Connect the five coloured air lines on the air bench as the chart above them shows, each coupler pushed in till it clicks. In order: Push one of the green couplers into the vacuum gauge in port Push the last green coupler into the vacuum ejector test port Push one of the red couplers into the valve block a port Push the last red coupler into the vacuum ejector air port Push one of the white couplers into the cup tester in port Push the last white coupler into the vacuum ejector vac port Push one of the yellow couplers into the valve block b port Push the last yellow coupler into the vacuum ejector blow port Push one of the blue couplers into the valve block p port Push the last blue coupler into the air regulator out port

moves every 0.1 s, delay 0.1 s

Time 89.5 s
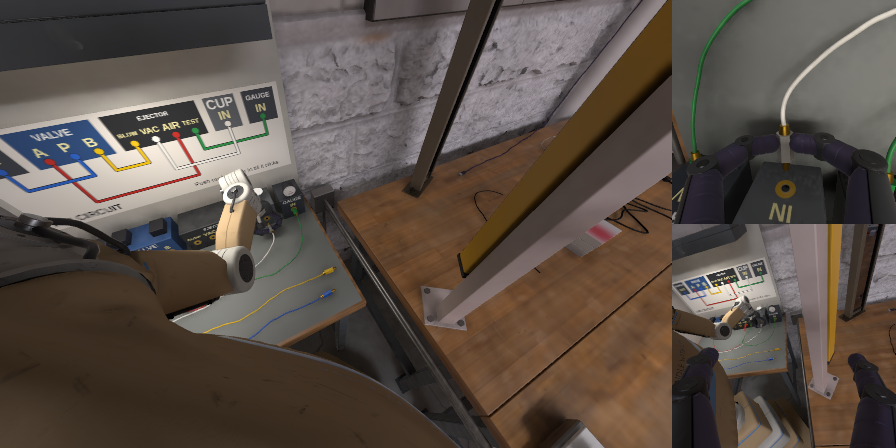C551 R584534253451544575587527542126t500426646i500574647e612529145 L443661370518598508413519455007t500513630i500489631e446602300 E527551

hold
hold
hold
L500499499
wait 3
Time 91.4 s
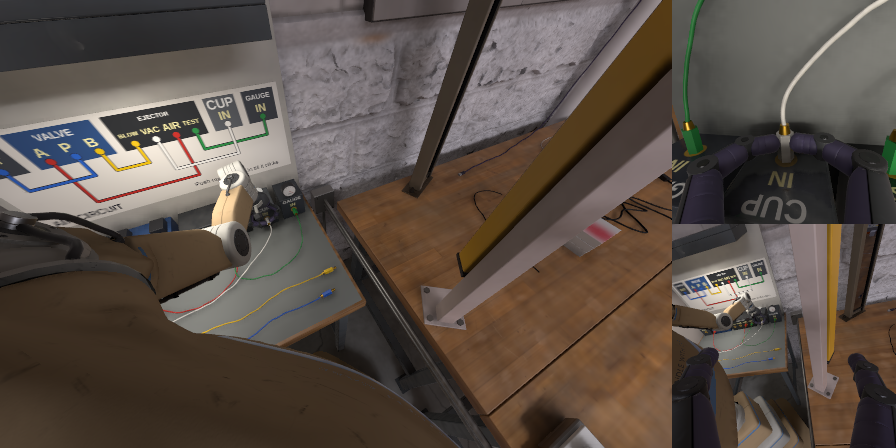C551 R584534253451543575587527542126t500426646i500574647e611529146 L438660380517598508413519455007t500513630i500489631e443596310 E527551

L498497501
L500497497
L500497496
hold
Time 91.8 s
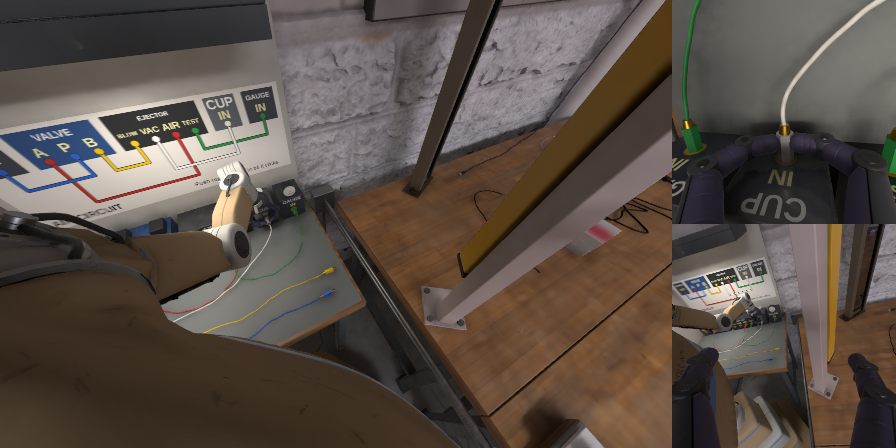C551 R584534253451544575587527542126t500426646i500574647e612529146 L439660379517598509413519455007t500513630i500489631e443596309 E527551

hold
hold
L500498498t500487491i500520487
L499499499t500495497i500508496
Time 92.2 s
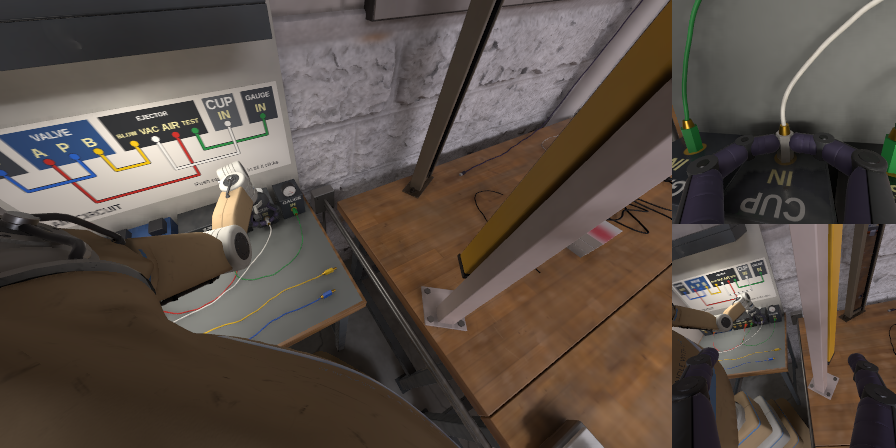C551 R584533253451544575587527542126t500426646i500574647e612529145 L439660379517598509413519455007t500513631i500489631e444597308 E527551

Lt500501500i500499500
L499497499501500500500t500503500i500497500
L496491495501499500500t500505500i500495500
L492485489501498499500i500496500
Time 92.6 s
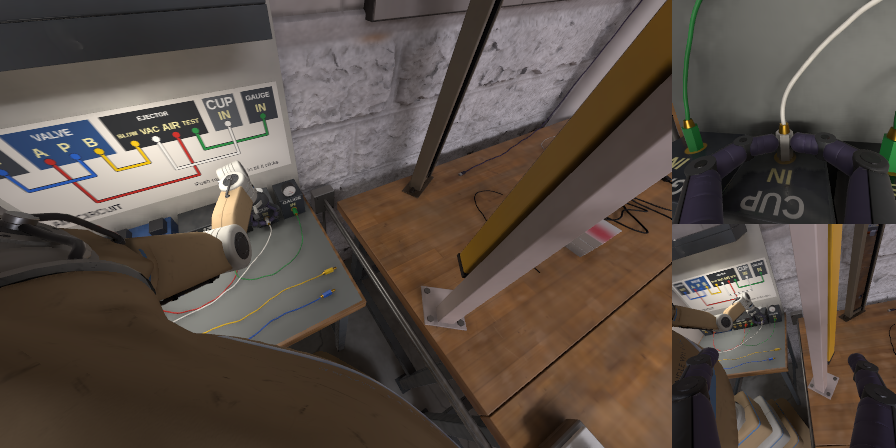C551 R584534253451544575587527542126t500426646i500574647e612529146 L438660379517598509413520455011t500515631i500487631e443597309 E527551

L484481479504493496500t500502500
L478480471507489492500
L474483467508486491500
L473486466508486490500t500499500
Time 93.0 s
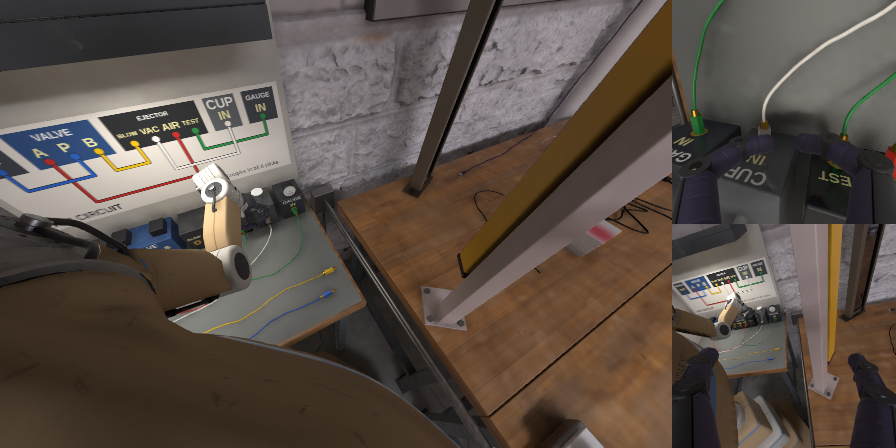C551 R584533253451544575587527542126t500426646i500574647e612529146 L432652370523596519420529448017t500518631i500484631e444603299 E527551

L472488466508485490500
L472490465508485491500e513505485
L470491462505484494500
L468492460502483496500
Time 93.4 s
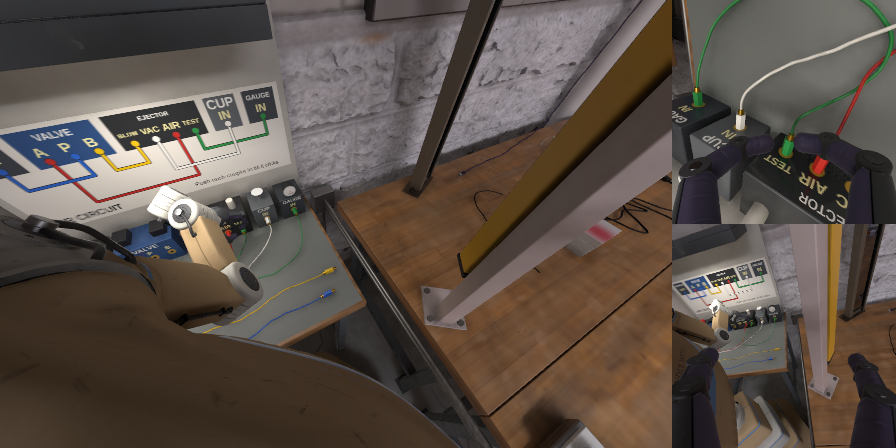C551 R584534253451544575587527542126t500426646i500574647e612529146 L421647356529589536437546437017t500517631i500483631e450606291 E527551

L466493459498482498500
L466494460495482500500
L467495460493482502500
L468496461493482502500
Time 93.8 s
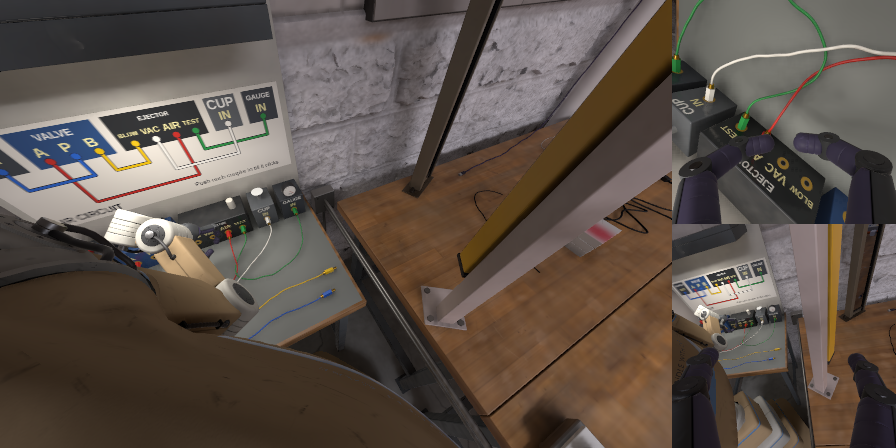C551 R584534253451544575587527542126t500426646i500574647e612529146 L407644340520589540456545422017t500517631i500483631e449609283 E527551

L468497462493482502500
L468498462492483502500
L469499463492483502500
L469501464493482502500
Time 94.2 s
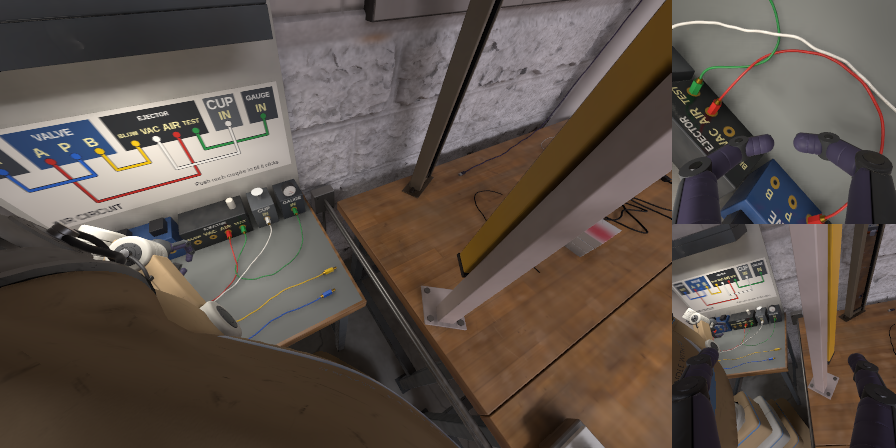C551 R584534253451544575587527542126t500426646i500574647e612529146 L394643324508594534477535409017t500517631i500483631e443612273 E527551

L469502463494481502500
L469503463495481502500
L469504463496482503500
L469506463496481503500
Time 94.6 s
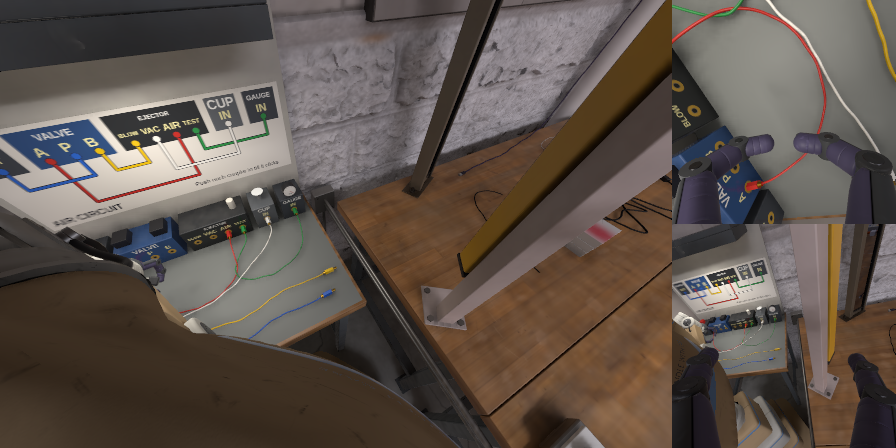C551 R584533253451544575587527542126t500426646i500574647e612529146 L382645308497596527502527404017t500517631i500483631e437612266 E527551

L470507464495481504500
L470508464495481505500
L471509465495482505500
L472510466495483505500
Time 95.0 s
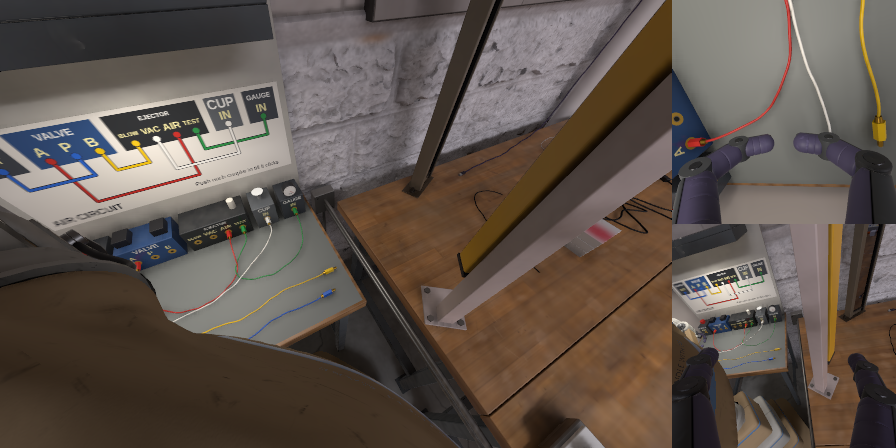C551 R584533253451544575587527542126t500426646i500574647e612529146 L369648293486597519526522406017t500517631i500483631e435612261 E527551

L474511469494484504500
L477511473494486504500
L481509479495489503500
L487507485496492502500
